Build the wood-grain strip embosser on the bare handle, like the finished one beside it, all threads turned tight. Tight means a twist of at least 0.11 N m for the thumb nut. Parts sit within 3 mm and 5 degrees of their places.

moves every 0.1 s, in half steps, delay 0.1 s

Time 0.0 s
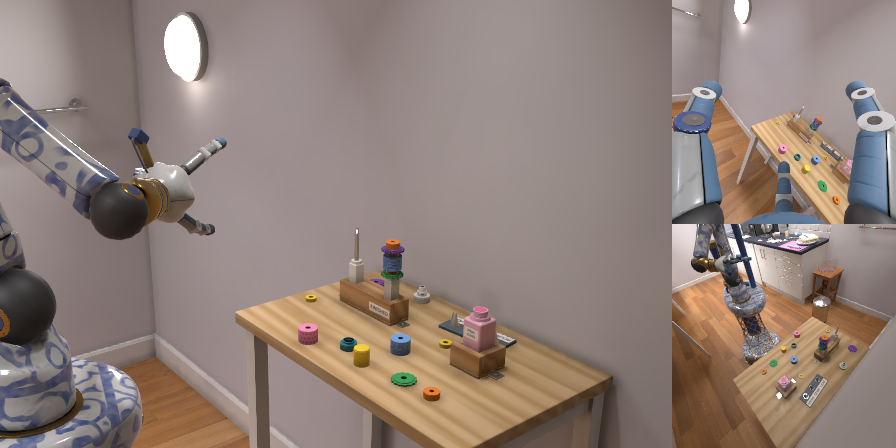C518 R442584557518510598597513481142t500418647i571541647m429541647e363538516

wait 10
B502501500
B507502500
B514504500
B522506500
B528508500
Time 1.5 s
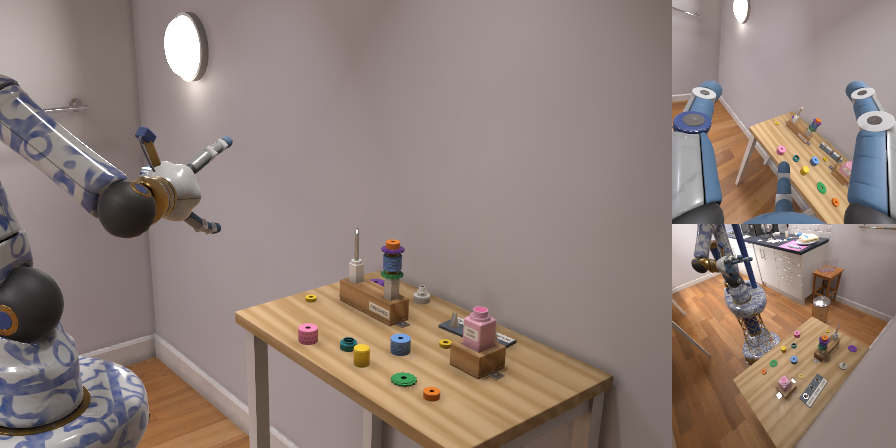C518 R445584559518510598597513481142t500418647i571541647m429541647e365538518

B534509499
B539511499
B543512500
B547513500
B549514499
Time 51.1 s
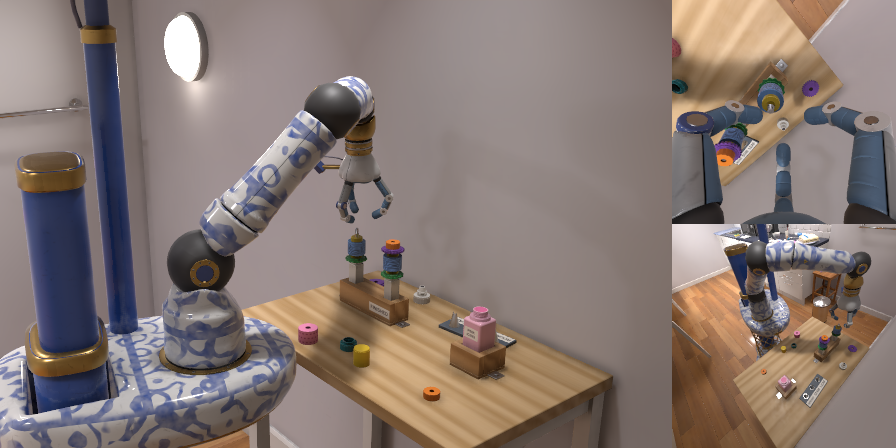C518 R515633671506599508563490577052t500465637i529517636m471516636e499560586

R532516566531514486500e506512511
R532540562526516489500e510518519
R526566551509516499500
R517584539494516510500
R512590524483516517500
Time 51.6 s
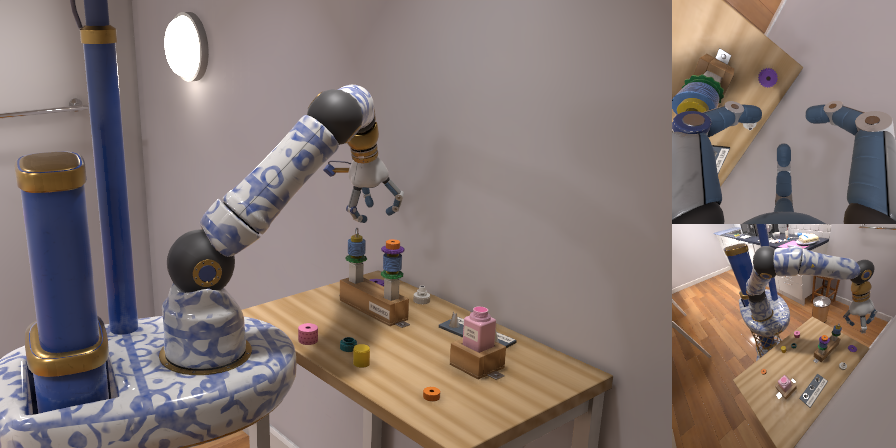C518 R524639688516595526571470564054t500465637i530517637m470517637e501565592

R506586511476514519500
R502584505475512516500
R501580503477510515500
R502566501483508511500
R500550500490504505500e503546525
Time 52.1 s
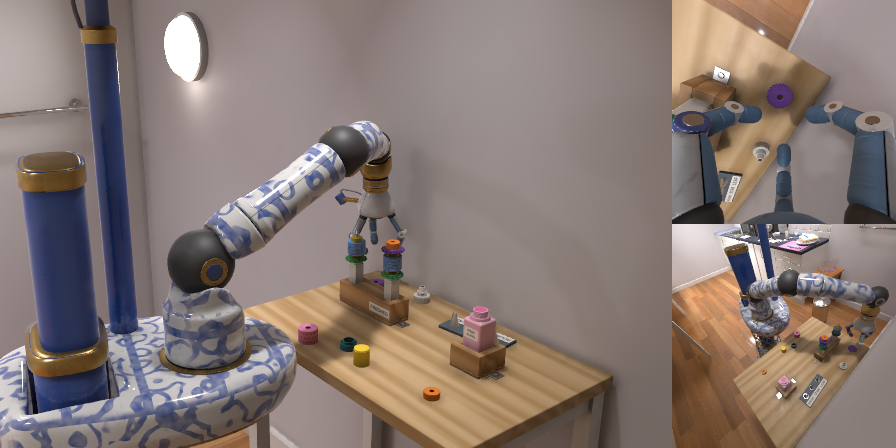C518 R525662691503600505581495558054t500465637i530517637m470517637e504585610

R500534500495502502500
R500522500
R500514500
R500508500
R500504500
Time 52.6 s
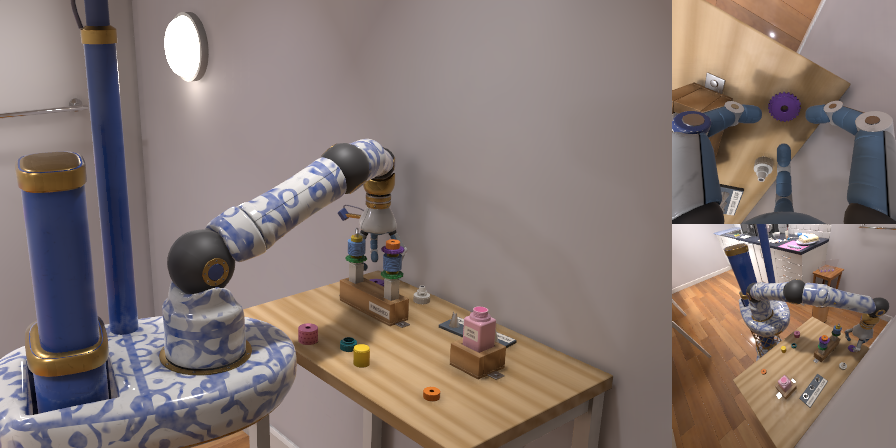C518 R525671691500600499583500556054t500465637i530517637m470517637e504592614

hold
hold
R500512500
R500526500
R500538500
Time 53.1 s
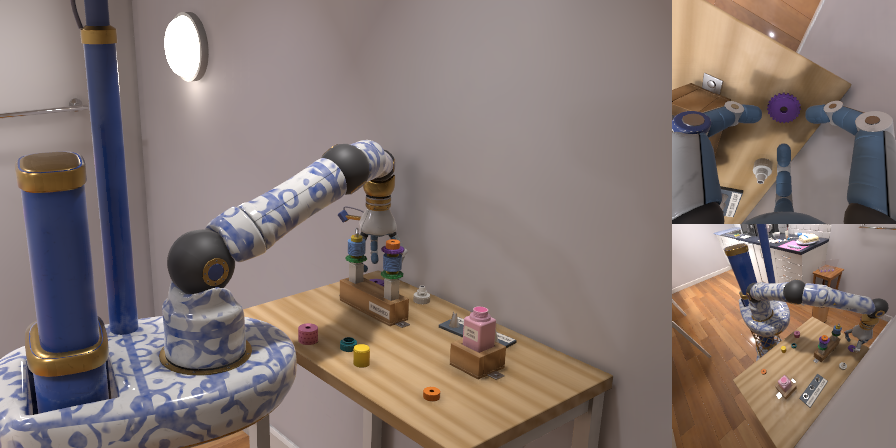C518 R525673691500600500583500556054t500465637i530517637m470517637e505593614

R499540502
R499534502
R500524500
R501514498503500499500
R501506498
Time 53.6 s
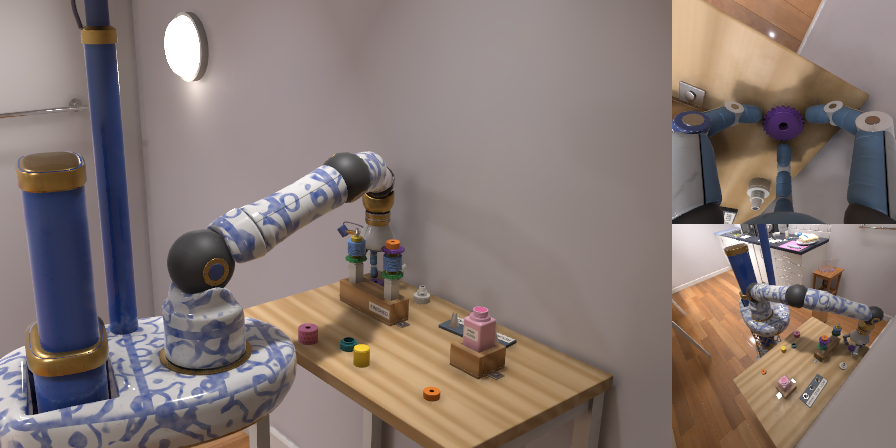C518 R525682691500600499583500556054t500465637i530517637m470517637e505597615

R503504499
Rm499500500
hold
hold
R500506500500500500500t500505496i496498496m504498496
R500510500
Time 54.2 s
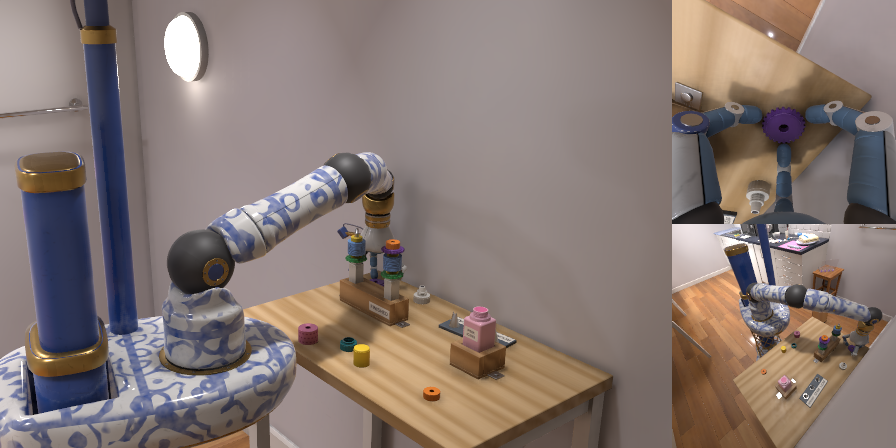C518 R525682691500600500583500556053t500465636i530517637m470517636e505597615

R502508501m504498497
Ri497498499m503498499
Rt500501500i495497500m504497500
Rt500502500m502499500
Rt500499501i498499499m502499499
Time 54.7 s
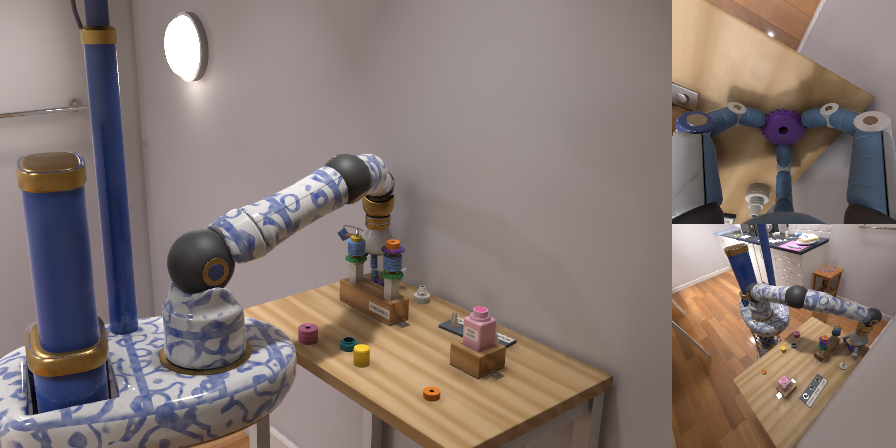C518 R525683691500600500583500556043t500469633i525514633m474514633e506598615

Rt500502500i496498497m505498497
Rt500504499i493496496m508496496
R500500500
R500494500t500502500i497498499m503498499
R500486500
R500478500
R500470500t500503499i497498498
R500462500t500506496i493496497m506496498
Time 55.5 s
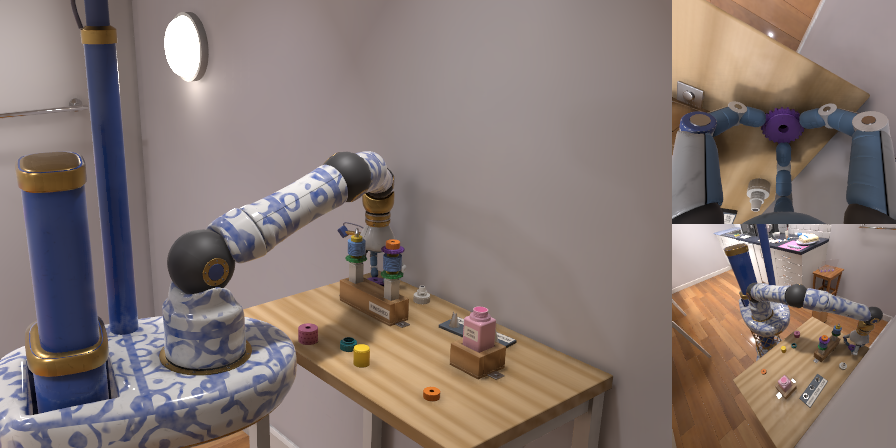C518 R525681691500600500583500556041t500470633i524513632m476513632e505596615

R501452498503500499500i492495497m507496498
R499438497509500493500t500506497e503452469
R498426495517500489500m508495497
R495416492525500486500i492495496m508495496
R494410489528500483500
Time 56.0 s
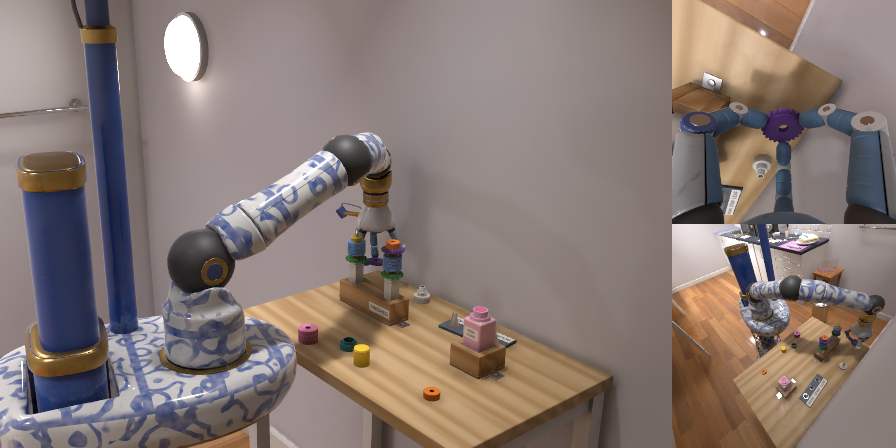C518 R525667691505600507582492556040t500471632i524513633m476513633e505585609

R492408486529496481500
R492412486524490481500e479426432
R492426486513478483500
R494442487502470488500
R494454489493468491500
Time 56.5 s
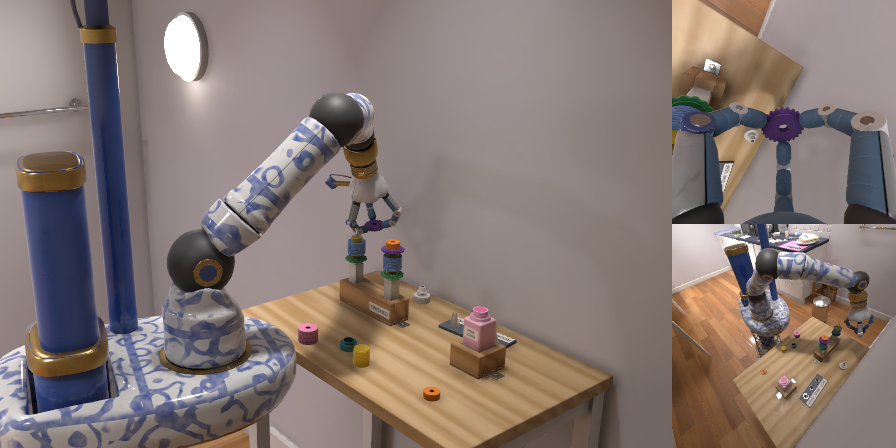C518 R524644688520593530574466558040t500471632i524513633m476513633e501564591

R494458489487466495500
R495462490484466496500
R496466488482466497500
R492468486482468497500
R492468486483468500500
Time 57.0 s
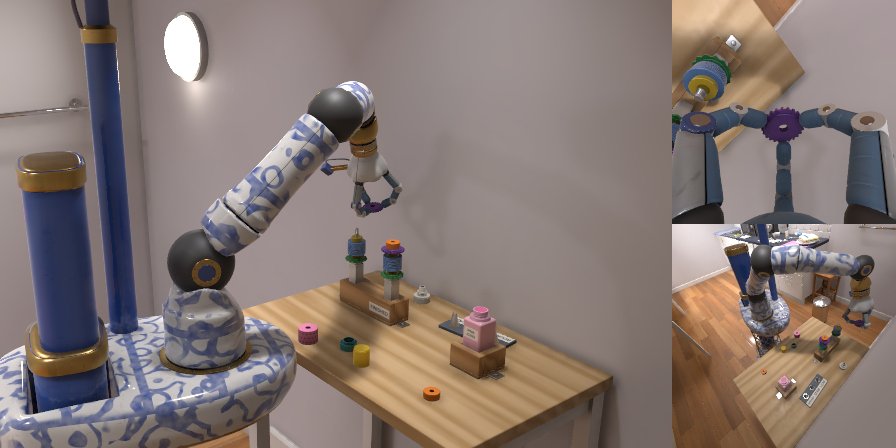C518 R522632685516596525550470581040t500471632i524513633m476513633e500563589

R493470484485466501500
R492472482484466502500e506512507
R488474480484466502500e506510507
R489476479484466502500e502506505
R487478473484466502500e501502503
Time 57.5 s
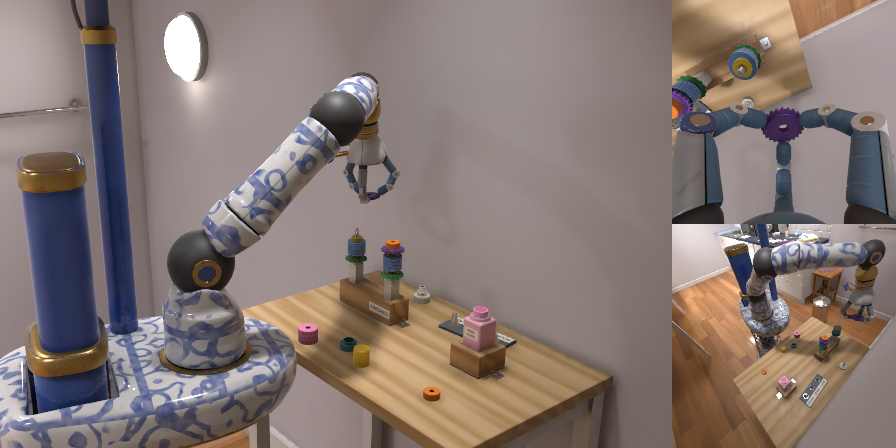C518 R520625680508599515522484596040t500471632i524513633m476513633e501564590

R484482470485468505500
R483486466487468506500
R482492463487470506500
R483500466490476505500
R485506473492484503500
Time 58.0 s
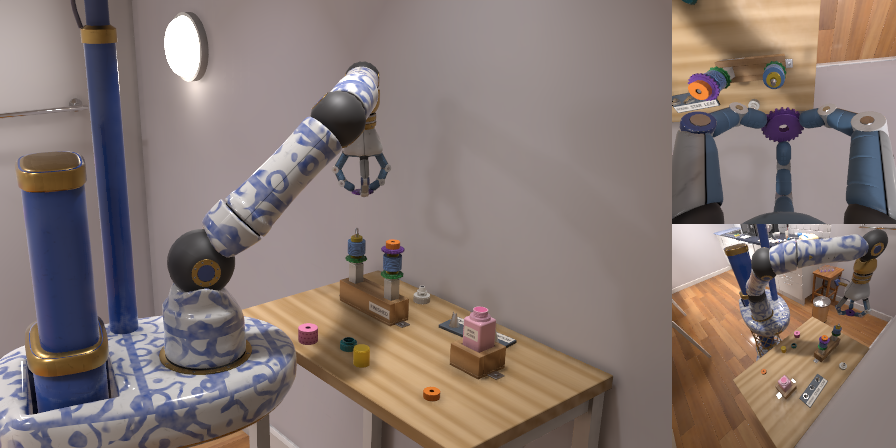C518 R515620671502600503492497600040t500471632i524513633m476513633e502564589

R491512479496492500500
R494516487
R496514494
R498508499499500502500t500504499m508494495
R500504500
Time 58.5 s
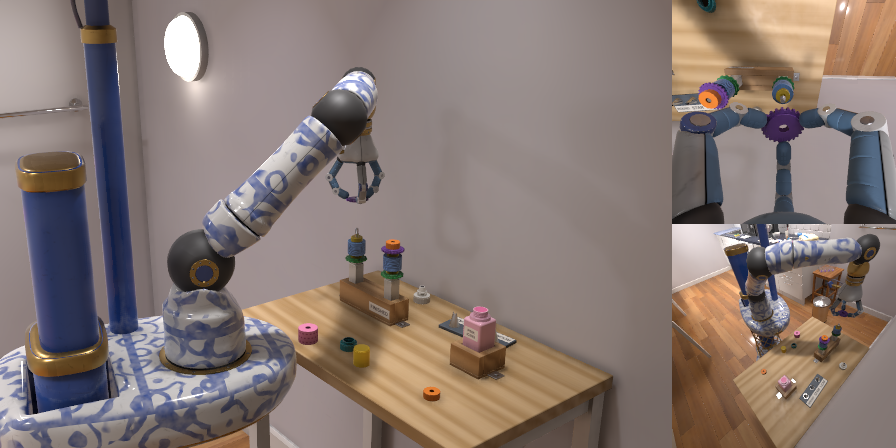C518 R513623666500600500484500599040t500471632i524513633m476513633e502563585

hold
hold
hold
R500512500504500500500
R500526500509500499500
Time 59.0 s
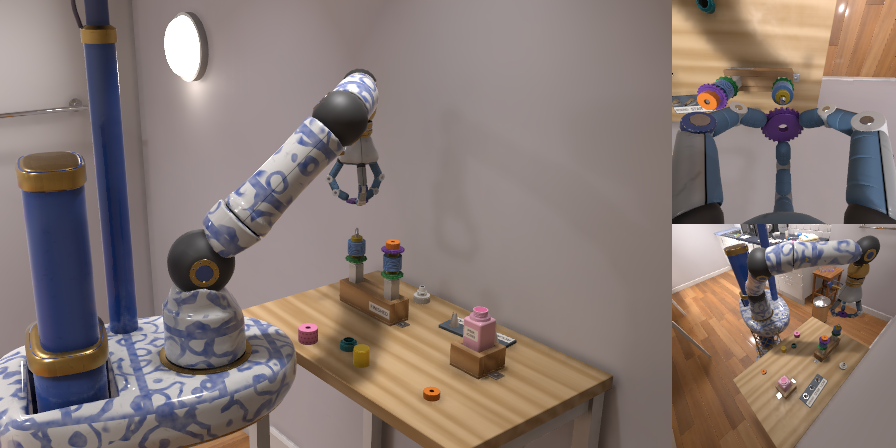C518 R512624666500600500484500599040t500470632i524513633m476513633e502563586

R501538498513500499500
R501546498515500499500e517508466
R499546497513500501500
R501538498
R500526500
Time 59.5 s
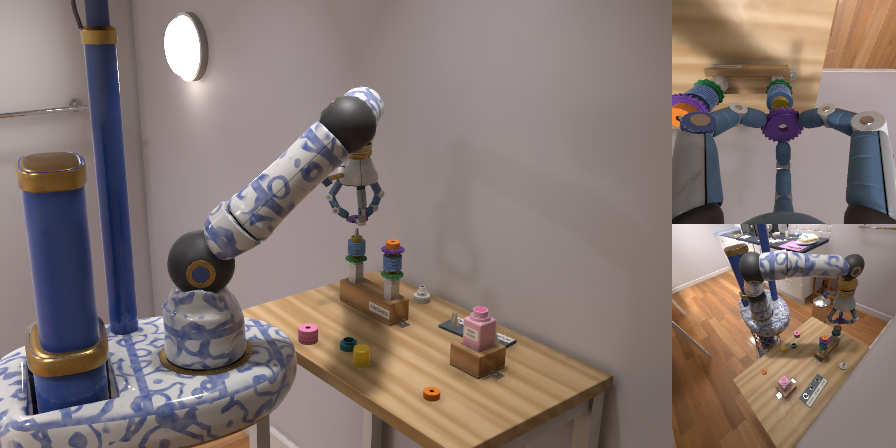C518 R513635666500599511484489598040t500470632i524513633m476513633e506565579

R500518500
R500512500
R500508500
hold
hold
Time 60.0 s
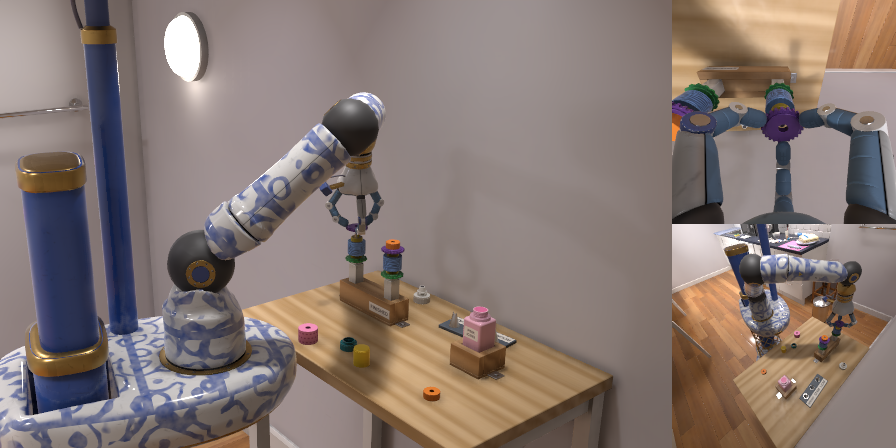C518 R513640666500599511484489598040t500470632i524513633m476513633e507566579

Rt500505498i492494495
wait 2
R500508500
R500516500
R500516500
R499512497
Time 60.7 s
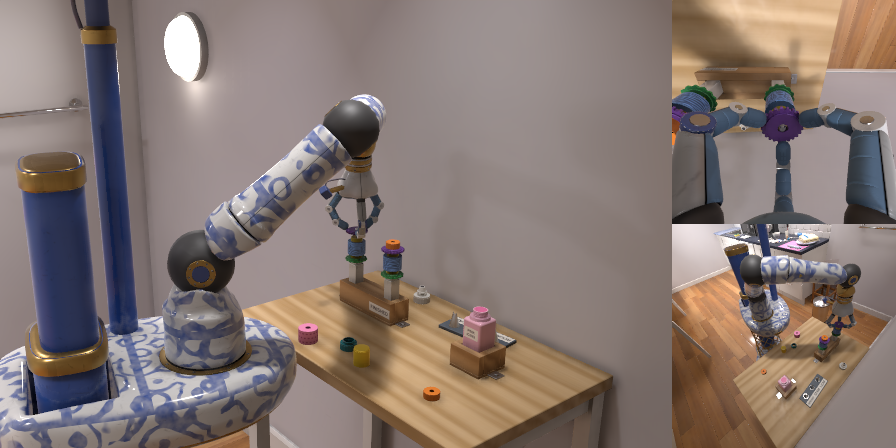C518 R513642667500599511484489598040t500470632i524513633m476513633e507566579

R499508497
R500506500
hold
hold
hold
R500500500502498501500t500503499i496497498m504497497
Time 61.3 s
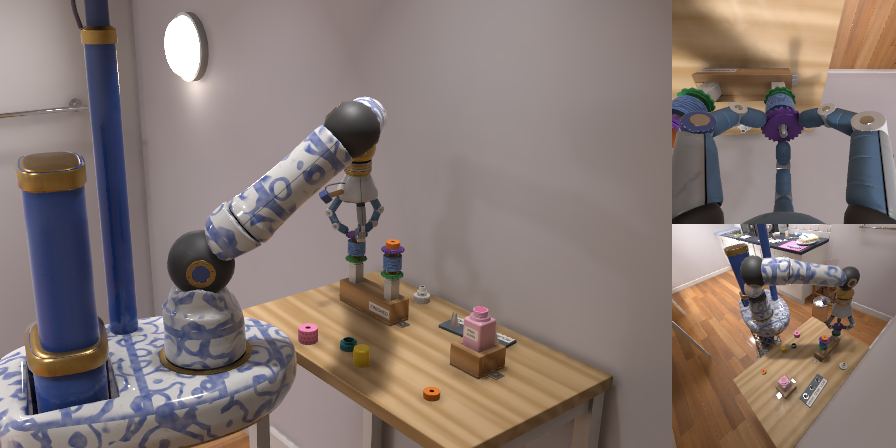C518 R513643666500599511484489598040t500470632i524513633m476513633e507567580

R500500500502494501500t500501500i499500500m501500500
R501498498500492500500t500499500i501501500m499501500
R500498500500492500500t500498500i502501500m498501500
R500500500500492500500t500497500i503501500m497501500
R500498500500494500500t500497501i503501500m497501500
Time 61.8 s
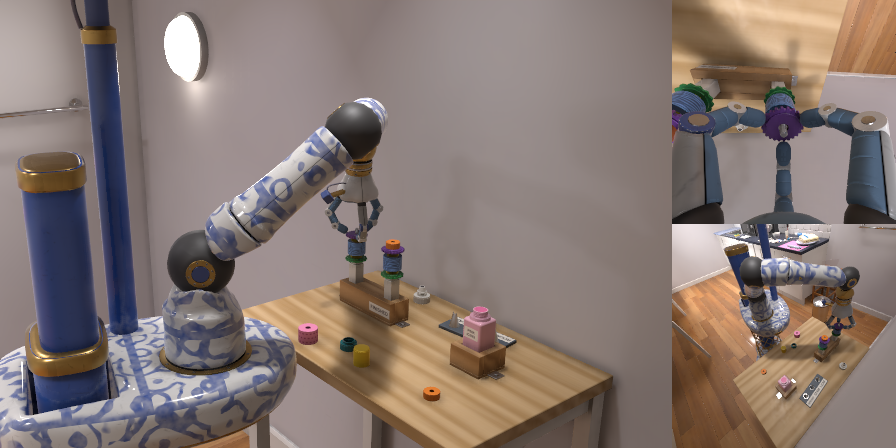C518 R513643666499599512478489597043t500469633i525514633m475514633e508567579

R500484500500496500500t500496504i506504504m494504504
R501470496t500498503e498494493
R505458481503498497500i503503503e495484474
R510454463507496494500m499501501e488472448
R516462436513492488500e481464411
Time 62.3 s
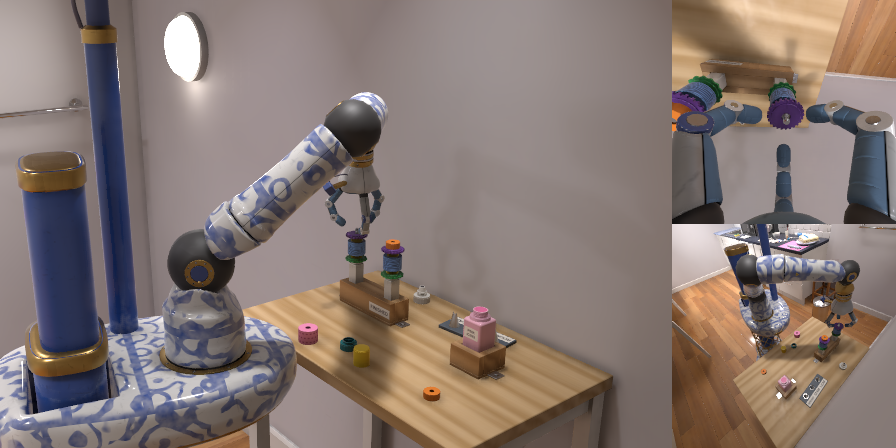C518 R513636664500599513475487596054t500465636i531518637m469517637e508566576

R525478413519488479500e471462380
R528492399518486475500t500499501e461466367
R527498397515484473500e455478373
R529502397507482477500e458492385
R532504394497482480500e468506400
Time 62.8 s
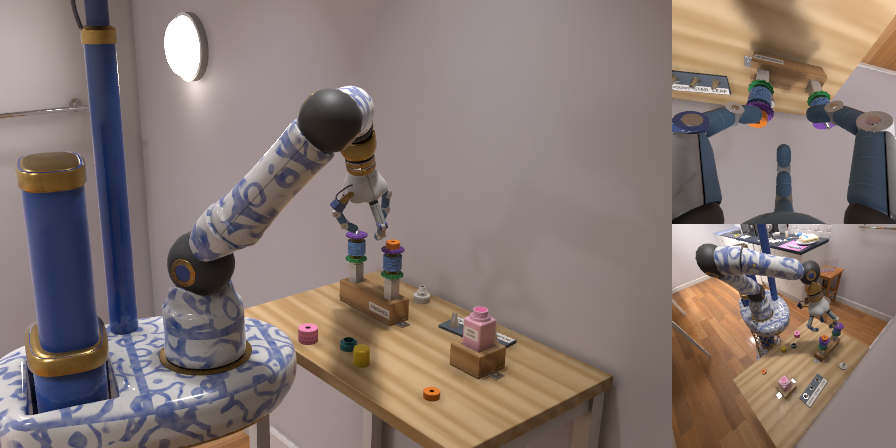C518 R520632640518594529459480589055t500465637i531518637m469518637e499557546

R535508393489482485500
R534510395485482488500
R531512396482480491500
R532514394480480490500
R534518395479480492500
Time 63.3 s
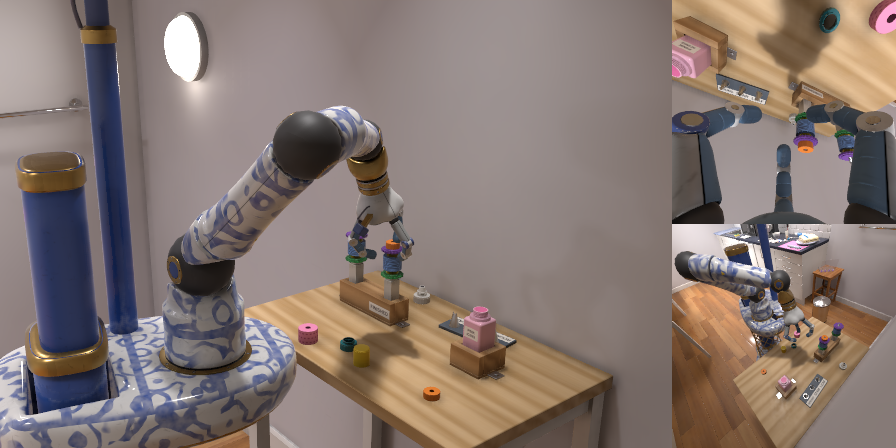C518 R529635612525594523441495581055t500465637i531518637m469518637e491561522

R533522397478480491500e479530445
R533528399478480491500
R533534399479482494500
R532542401478482500500
R532548407480482507500
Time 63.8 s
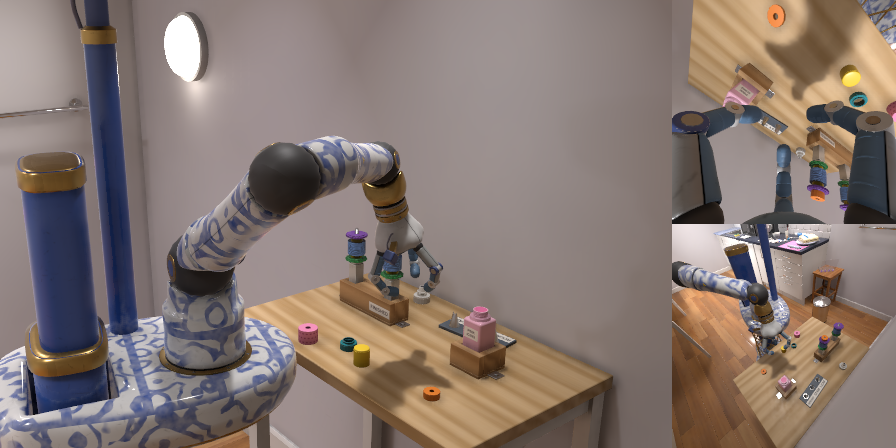C518 R537642584528596511427513568055t500465637i531518637m469518637e484569506

R530558417483484517500
R527566425484486526500e530546484
R523574440487486527500
R519578456493488525500
R511570472495492519500
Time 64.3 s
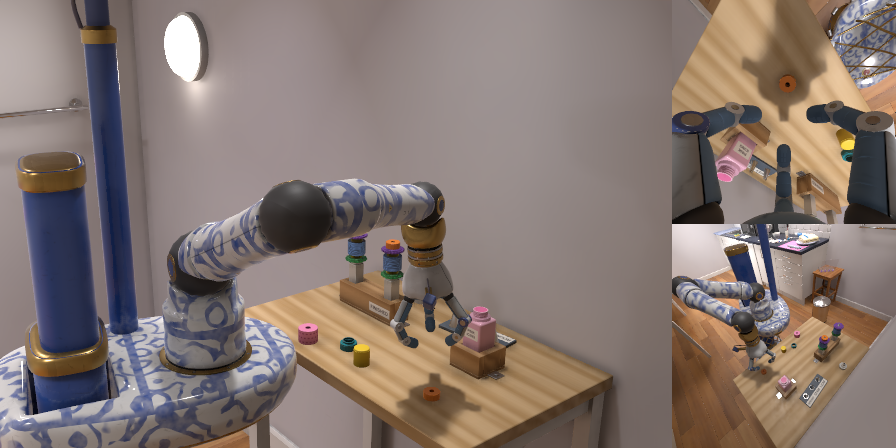C518 R544659564508600502416506554055t500465637i531518637m469518637e488580500

R506556485498494512500
R502538494498498506500e517524500
R501524498
R501516498
R500510500
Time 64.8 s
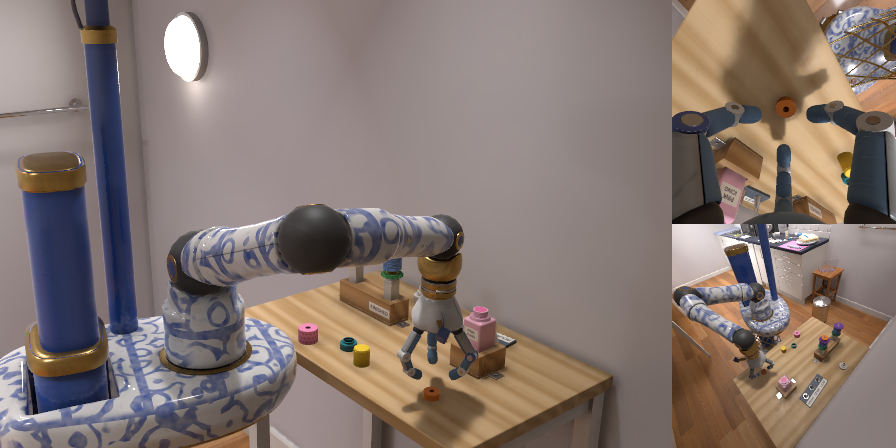C518 R545671561500600500414499551055t500465637i531518637m469518637e494588500

hold
hold
hold
R497510501t500505496i496498496m504498496
R496522500
R494528500i496498496m504498496
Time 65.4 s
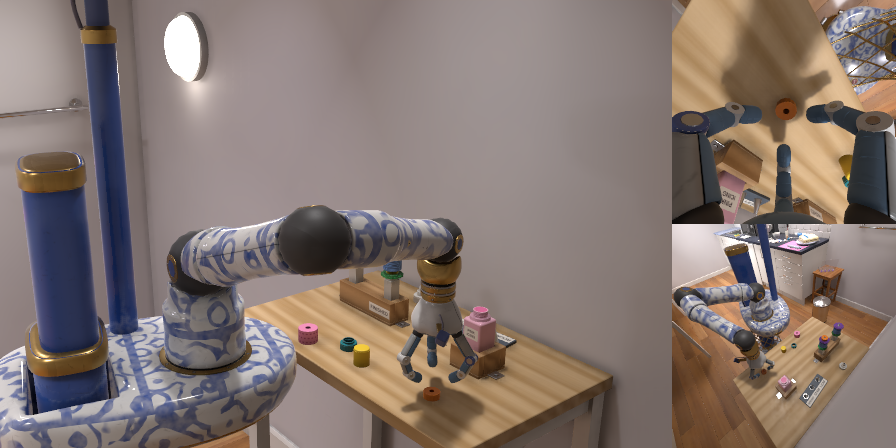C518 R544673561500600500414500551053t500466636i530517636m470517636e494589500

R495530502i497498499m503498499
R497532501
R500530500t500501500i498499500m502499500e506518496
R498522499e504518495
R500516500i496497498m504498498
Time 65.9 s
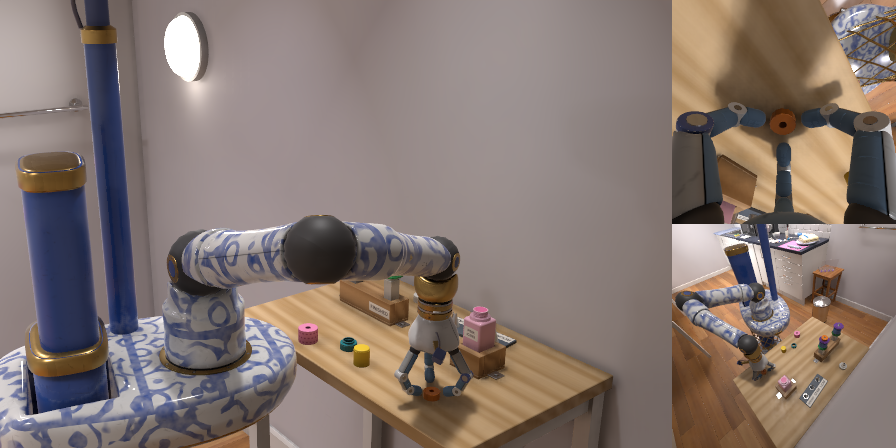C518 R543681561500600500414500551043t500470633i525515633m475514633e496593500

R500510500t500499500i500500499m501500500
R500506500t500501500i501500500
Rm498501501
hold
Rm499500500
